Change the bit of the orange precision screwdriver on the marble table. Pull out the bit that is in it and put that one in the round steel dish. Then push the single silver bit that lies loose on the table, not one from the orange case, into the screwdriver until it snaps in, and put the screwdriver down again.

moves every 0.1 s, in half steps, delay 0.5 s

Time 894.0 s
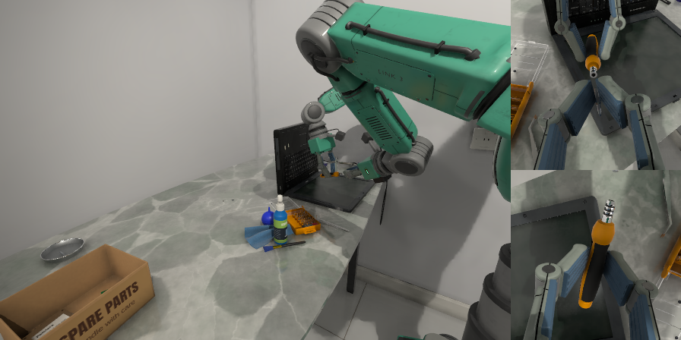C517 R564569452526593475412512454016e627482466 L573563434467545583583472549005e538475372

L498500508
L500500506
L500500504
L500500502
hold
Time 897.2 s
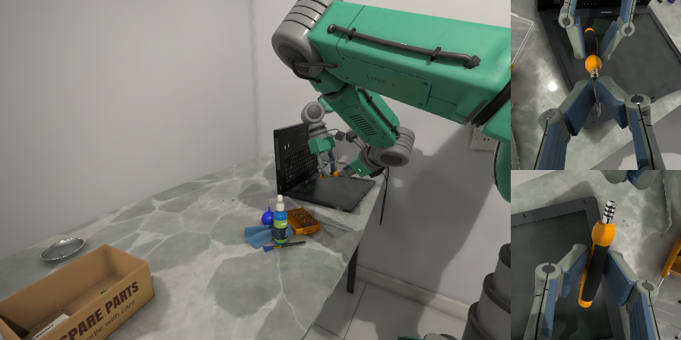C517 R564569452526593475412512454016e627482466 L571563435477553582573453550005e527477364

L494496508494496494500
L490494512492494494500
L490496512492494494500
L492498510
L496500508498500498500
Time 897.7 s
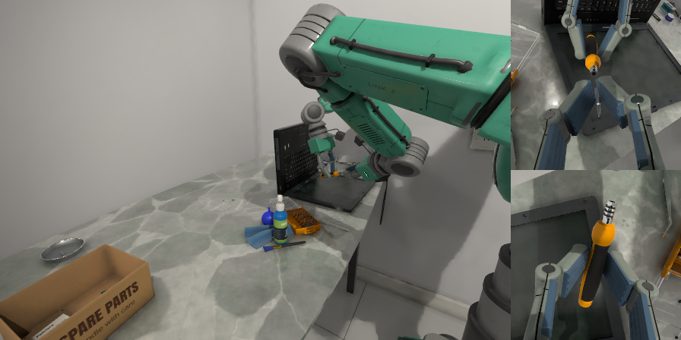C517 R564569452526593475412512454016e627482466 L572563433471545584573453550005e530480369

L498500506
L498500504
L500500502
hold
L502498500
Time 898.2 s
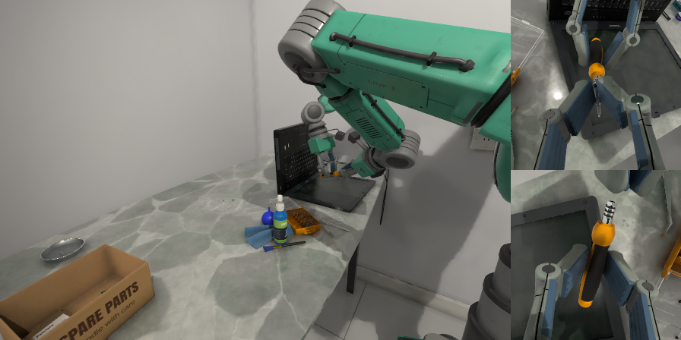C517 R564569452526593475412512454016e627482466 L570562436470550581569453555005e529478367

L502498500498500500500
L500498500492506494500
L498496502484512488500
L494494500478516484500
L494494500474518480500e476470456
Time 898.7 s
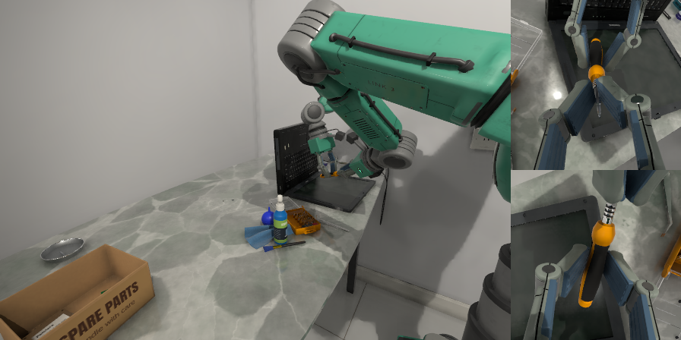C517 R564569452526593475412512455016e627482466 L570563438470551581569453555005e529479367

L494494502472518480500
L496494502474518480500
L498494502484512486500
L500496502
hold
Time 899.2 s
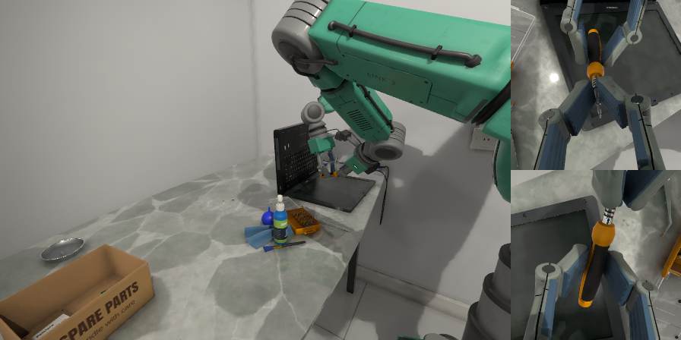C517 R564569452526593475412512455016e627482466 L569563438482562576570454555005e527475362

hold
hold
L500498498500498498500
L498498500502498496500
L498498500500500502500
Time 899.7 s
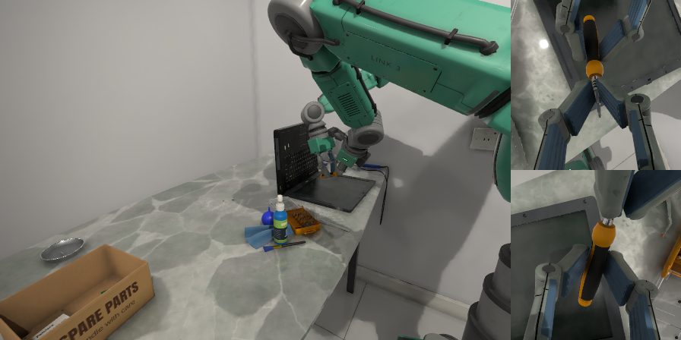C517 R564569452526593475412512454016e627482466 L568562439497574567569453555005e525468356

L500498502496504508500
L500498504498502506500
L500500504500498500500
L498500500502498498500
hold
hold
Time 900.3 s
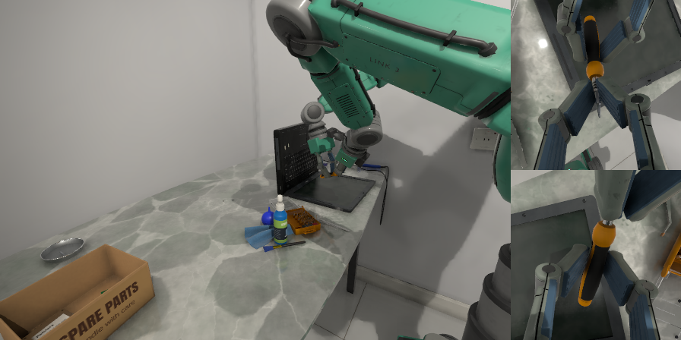C517 R564569452526593475412513455016e627482466 L568563439497574567569453555005e524468356

L500498500
L500498500500500500504
hold
L500498498
L504494492
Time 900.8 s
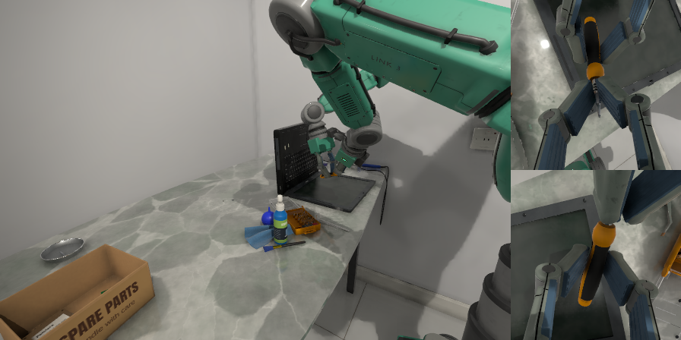C517 R564569452526593475412512455016e627482466 L568563440497574567570454555005e526468356

L508492484502498500500
L514494476506494506500
L518498472512490510500
L518498478516490512500e494532518
L512496488518490512500
L504496494512492508500
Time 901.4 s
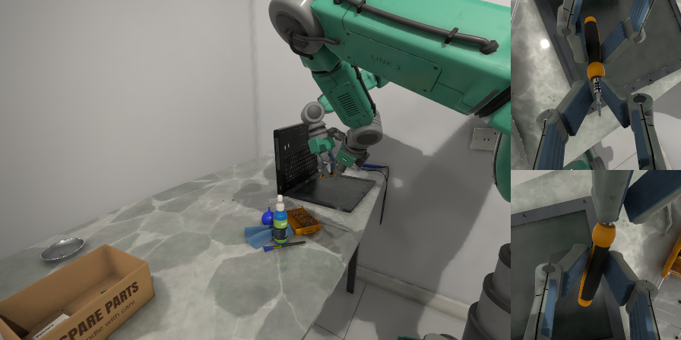C517 R564569452526593475412512454016e627482466 L568562439497574567570454555010e525467356

hold
L502496498
L502498498500500502490
hold
hold
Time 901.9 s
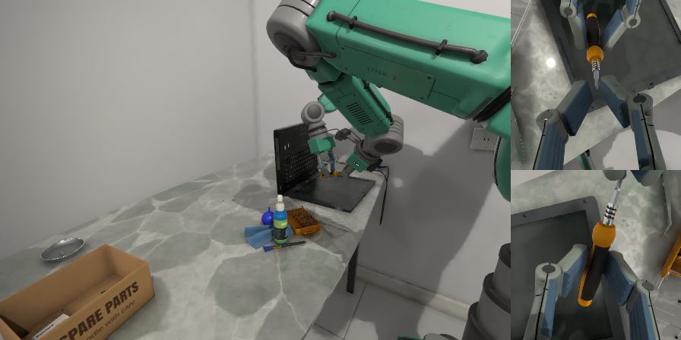C517 R564569452526593475412512454016e627482466 L571562434485565574569453555010e524472358

hold
L502496498
hold
hold
L500498502
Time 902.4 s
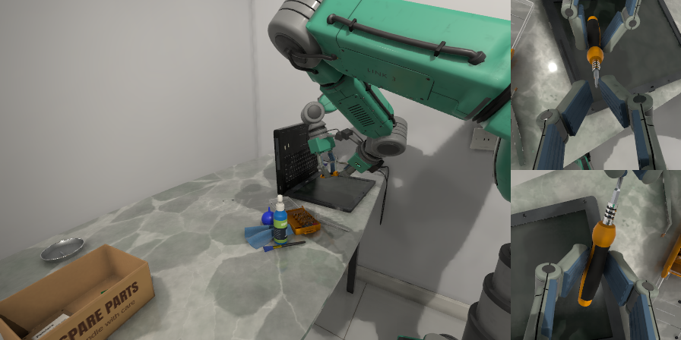C517 R564569452526593475412512454016e627482466 L571562434484565575569454555010e525473360

L498500506
L498502508
L498502508
L498500506
L498500506
R502496496 L498500506
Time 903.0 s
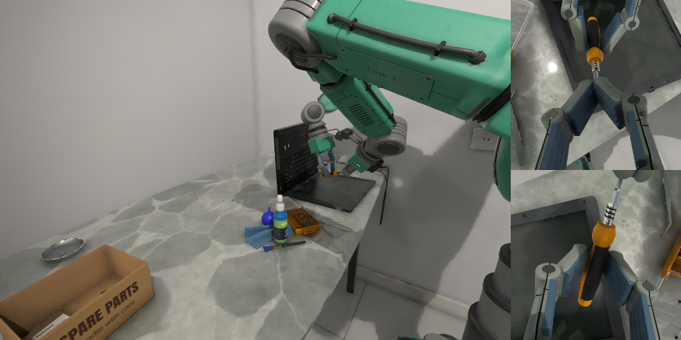C517 R564569452526593475412512454016e627482466 L571562435484565575569454555000e525472360

L498500504
hold
L498498502
hold
hold
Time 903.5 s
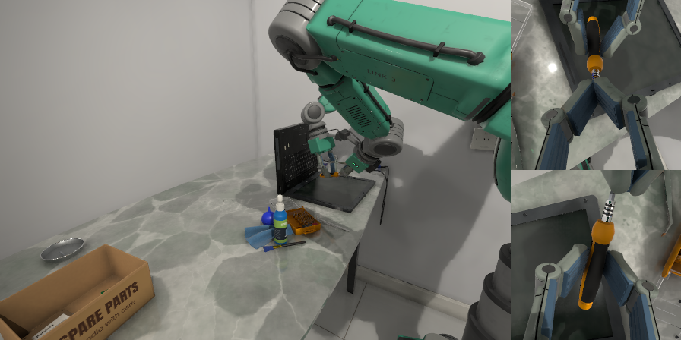C517 R564569452526593475412512454016e627482466 L570563436484565575569454555000e525473360

L500498500
hold
L504496496
R502496502500502500500 L504496494
R508498512502512500500 L504496492
R516500528504524498500 L504496492
